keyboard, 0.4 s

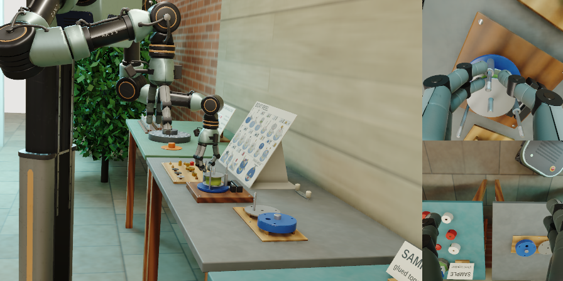R -106 170 1147, 3 100 0, -30 1 95, 126, tips 0 -75 146, 12 74 147, -12 74 147. L 12 423 1814, -3 100 1, 77 2 64, 14, tips 0 15 146, 12 -14 147, -12 -17 146. Base. Camera 519, 1 18 98, 100 -7 0

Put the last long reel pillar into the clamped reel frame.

L> a3 r46 w42 q1 x1 middle 0 2 0
